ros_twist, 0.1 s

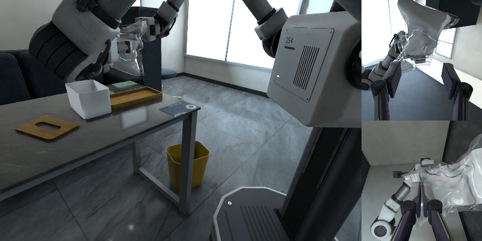R 624 -81 1066, 36 93 -9, -3 -8 -100, 2. L 634 28 1042, -4 -100 -4, 100 -4 0, 60. Camera 479 547 1096, -3 -89 -45, -100 2 4

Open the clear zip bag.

right_twist: {linear: {x: -0.015, y: 0.001, z: 0.000}, angular: {x: 0.03, y: -0.01, z: 0.66}}
right_gripper: {position: 0.000}
left_twist: {linear: {x: -0.002, y: -0.002, z: 0.020}, angular: {x: 0.43, y: 0.01, z: -0.02}}
left_gripper: {position: 0.056}
